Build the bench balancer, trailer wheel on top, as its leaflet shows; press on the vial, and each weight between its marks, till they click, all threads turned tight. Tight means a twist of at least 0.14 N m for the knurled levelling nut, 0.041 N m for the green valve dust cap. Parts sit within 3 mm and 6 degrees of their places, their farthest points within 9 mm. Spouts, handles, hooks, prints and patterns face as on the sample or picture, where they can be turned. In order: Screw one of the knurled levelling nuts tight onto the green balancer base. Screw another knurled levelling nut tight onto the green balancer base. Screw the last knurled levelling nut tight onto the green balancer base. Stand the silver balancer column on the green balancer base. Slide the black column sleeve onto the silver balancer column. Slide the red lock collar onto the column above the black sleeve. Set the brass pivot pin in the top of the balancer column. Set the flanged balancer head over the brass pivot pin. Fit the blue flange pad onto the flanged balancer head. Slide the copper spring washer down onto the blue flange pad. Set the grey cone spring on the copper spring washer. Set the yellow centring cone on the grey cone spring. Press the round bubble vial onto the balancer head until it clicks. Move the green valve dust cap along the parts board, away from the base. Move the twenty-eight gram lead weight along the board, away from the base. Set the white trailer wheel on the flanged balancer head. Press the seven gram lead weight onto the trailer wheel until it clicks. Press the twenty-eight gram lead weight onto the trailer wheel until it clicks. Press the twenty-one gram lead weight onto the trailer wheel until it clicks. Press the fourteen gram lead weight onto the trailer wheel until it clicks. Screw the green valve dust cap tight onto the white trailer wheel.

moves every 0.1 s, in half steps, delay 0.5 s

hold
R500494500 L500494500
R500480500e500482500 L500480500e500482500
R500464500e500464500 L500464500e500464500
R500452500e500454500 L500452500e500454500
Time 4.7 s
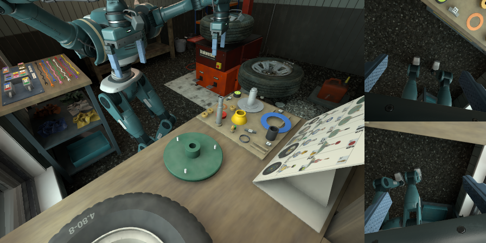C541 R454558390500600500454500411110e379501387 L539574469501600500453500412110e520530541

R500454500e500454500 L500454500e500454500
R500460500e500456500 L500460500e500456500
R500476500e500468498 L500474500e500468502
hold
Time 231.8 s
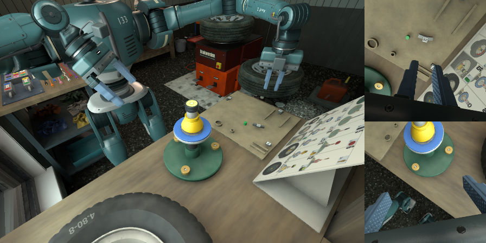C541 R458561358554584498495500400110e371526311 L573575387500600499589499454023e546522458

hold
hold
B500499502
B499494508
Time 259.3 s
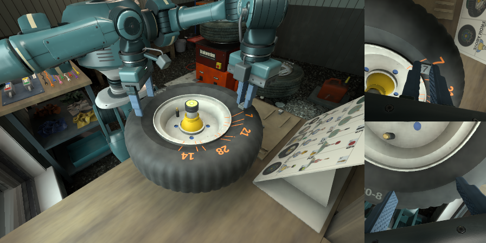C541 R468574360500600500482500402091e403528321 L536570351500600500539500408015e545524424

hold
hold
R500506500 L498512500
R500510500 L496524503
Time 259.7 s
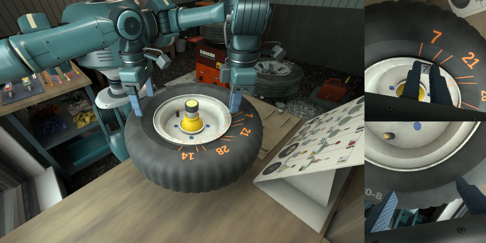C541 R467574360500600500482500402091e403528321 L530573349500600500484500401015e545526422

R500512500 L496526503
R500510500 L500518502500502500500
R498510500 L502514500
R498510498 L502512500
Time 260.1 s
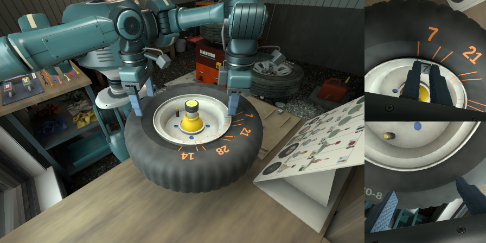C541 R468574360500600500482500402091e403527322 L530574349500600500482500402015e545526422

hold
R500502500
hold
hold
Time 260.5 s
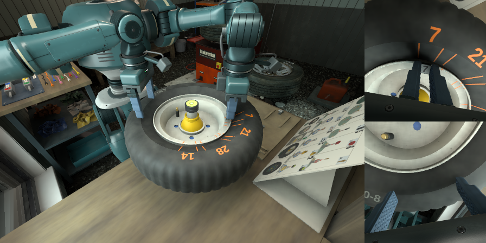C541 R468576360500600500482500402091e403528321 L529578349500600500482500402015e545528422

R500508500 L500510500
R500514500 L500518500
R500518500 L498528500
R502524500 L500538500
R502530498 L500546500
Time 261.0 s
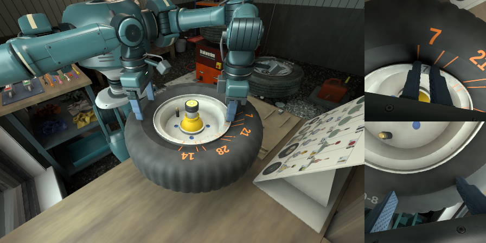C541 R467577360500600500482500402091e403528321 L530579349500600500482500402015e545528422

R502536498 L500554500
R503536495502498502500 L502556500
R503534495 L502556500
R503526495 L502546500
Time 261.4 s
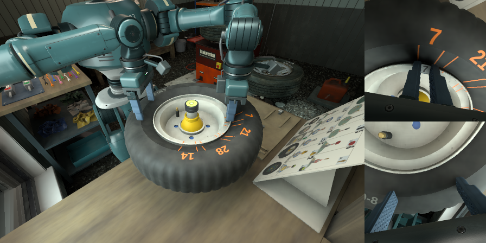C541 R467578360501600499482499402091e403529321 L529579349501600499482499402015e545529422

R503516495 L502536500
R503506495 L502524500
R502498498 L500510500
R502498498 L500502500
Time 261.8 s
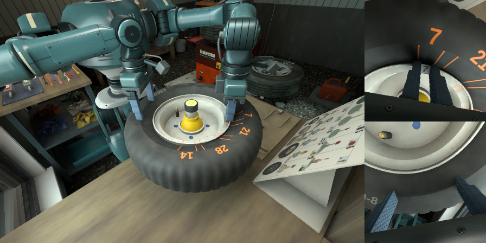C541 R467578360501600498482499402091e403529321 L529579349502600498482499402015e545529422

R500498500 L498494500
hold
L500494500
hold
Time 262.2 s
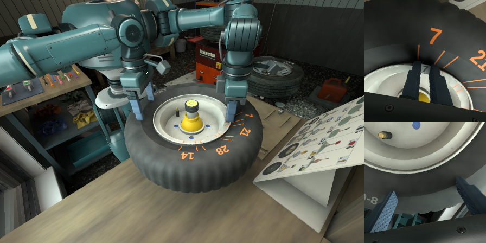C541 R467577360500600499482499402091e403529321 L530580349501600499482499402015e545529422

hold
L502496500500500500510
L502496500500500500508
hold
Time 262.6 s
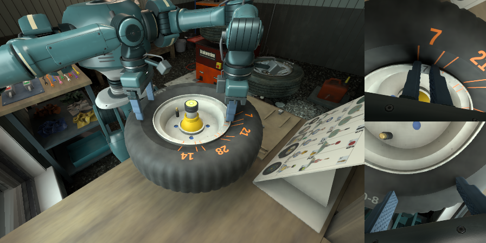C541 R467577360500600500483500402091e403529321 L529579349500600500482500402015e545529422

hold
hold
hold
hold
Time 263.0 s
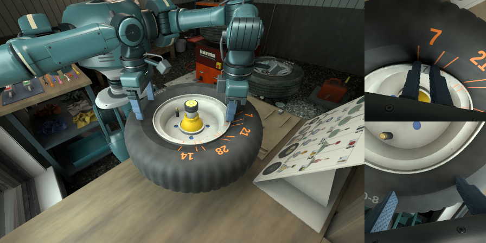C541 R467577360500600500483500402091e403529321 L530579349500600500482500402020e545529422

hold
L498502500
hold
L498502500
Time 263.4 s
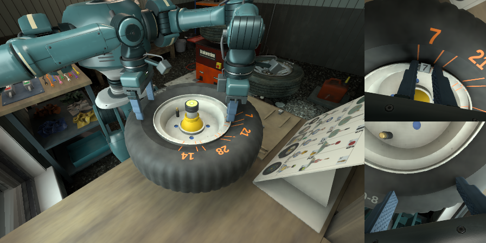C541 R467577360500600500483500402091e403529321 L530579349500600500482500402023e545528422

L500502500
hold
R500498500 L500498500500498500500
R500488500 L502478502500492500500
R500478500 L507458507500478500500
R500482500 L519458517500446500500
L531472527500414500500
L536488532500398500500e514484534
L536498532502394500500
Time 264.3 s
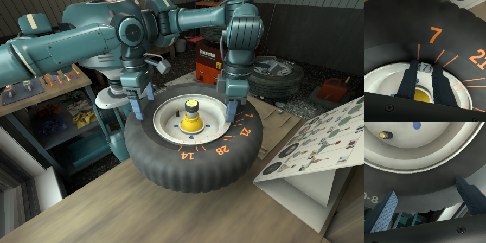C541 R467576360500600500483500402091e403528321 L529577349500600500484500401023e545528422

L536500532502392500500
L536502532502392500500
L536502532500394500500
L536502532500394500500
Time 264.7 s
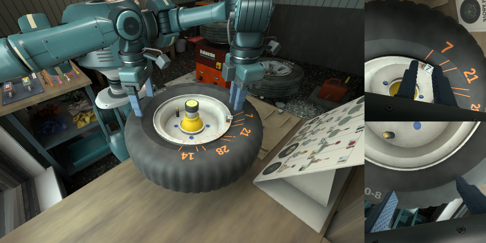C541 R467574360500600500483500401091e403527321 L535571354500600500536500407023e547524428

L536502532500394498500
L536504530502394498500
L536504530502394500500e507494529
L536504532500394500500e508494531
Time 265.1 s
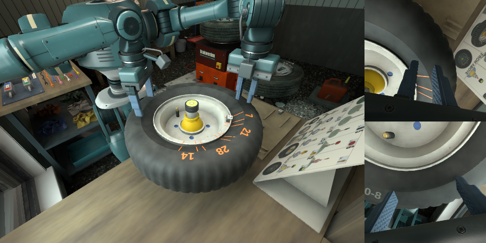C541 R467574360500600500483500401091e403527321 L542571361500600500591501458023e550524435

L536506532500394500500e507494537
L536512532500394498500e506500533
L536526532502394498500
L536542532502394500500
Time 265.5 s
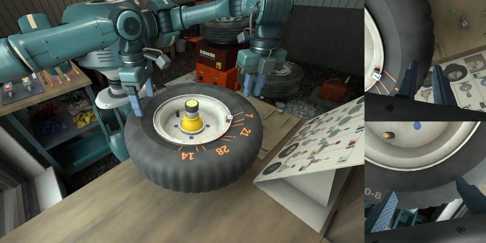C541 R467574360500600500483500402091e403527321 L550572367500600500595500532023e552523442

L536570532500394500500
L534590531500396500500
L534602531500398500500
L534602531500400500500
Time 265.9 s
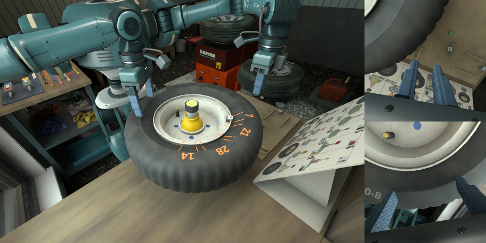C541 R467574360500600500483500402091e403527321 L557575374500600500546500589023e553523449

L536602532502400500500e504532511
L534598531500402498500e503526506
L527582526500418498500
L520560519500440500500
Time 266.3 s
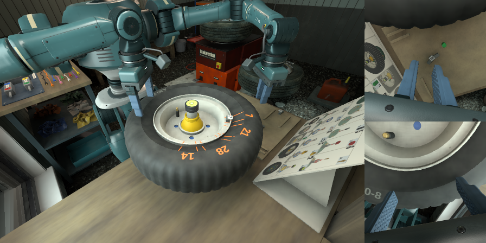C541 R467574360500600500483500402091e403527321 L565592380500600500474500596023e555530454

L510532508500468500500
L503512504500488500500
hold
hold
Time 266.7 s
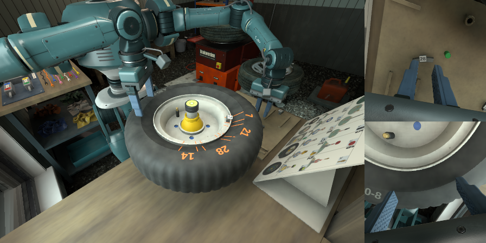C541 R467574360500600500483500402091e403527321 L572612386500600500419500559023e556536457

hold
hold
L500498498
L500496498
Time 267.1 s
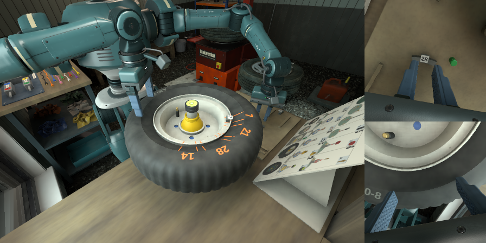C541 R467574360500600500483500402091e403527321 L573616387500600500411500546023e556538457

hold
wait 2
L500518502
L502534502
L502542502500500498500
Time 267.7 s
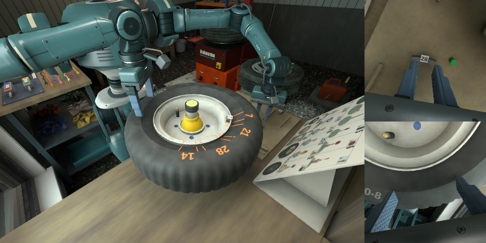C541 R467574360500600500483500402091e403527321 L573615387500600500411500546023e556538457

L502538502
L500530502
L500522500
hold
hold
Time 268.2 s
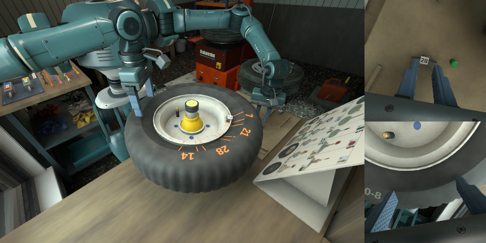C541 R467574360500600500483500402091e403527321 L573620387500600500411500546023e556540455

L500502500500500500487
hold
hold
hold
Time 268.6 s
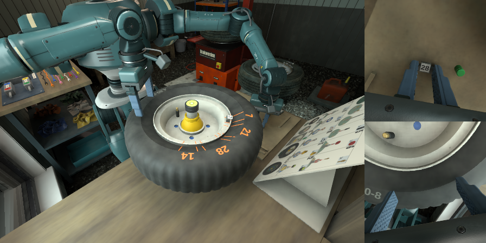C541 R467574360500600500483500402091e403527321 L573625387501600500411501546023e556542455

hold
hold
hold
hold
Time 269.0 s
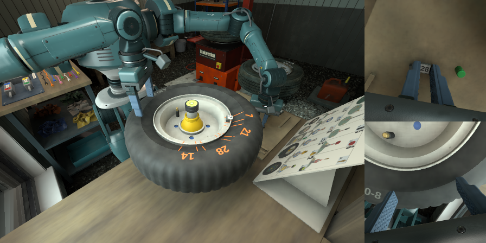C541 R467574360500600500483500402091e403527321 L573625387501600500411501546015e556542455

R511500516500516500500 L498480500500502500500
R522500533500532500500 L495454497500508500500
R528500544500542500500 L490422488500530500500
R528500546500546500500 L482406481500552502500
R531500547500548500500 L473396472500568502500
R531500547500548500500 L470398471502572500500
R531500547500546500500 L470396469502576500500e495456483
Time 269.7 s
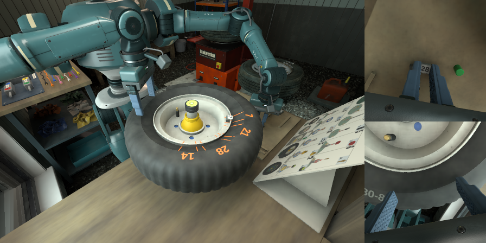C541 R469574363500600500472500404091e407526322 L573621387501600500412501548015e556540456

R529500548500546500500 L470396471500576500500
R528500544500544500500e542482529 L470398471500576500500
R525500540500540500500 L470400469500578500500
R516500523500524500500 L467416465500588502500
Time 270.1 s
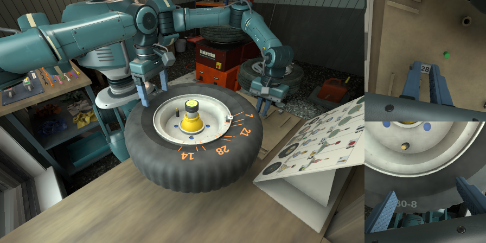C541 R476574373500600499442499419091e417524327 L568601382500600500441500581015e556533455

L463436462500598502500
R500500500 L460464460500602500500
L460482458500604500500
L460494460500604500500
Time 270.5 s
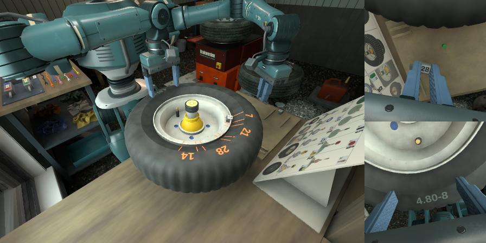C541 R482574382499600499420499441091e425521333 L562580377501600500492500600015e554525451

L462500460500604502500e489498459
L460502460500604502500e487496462
L460502460498604502500
L460500460498604500500
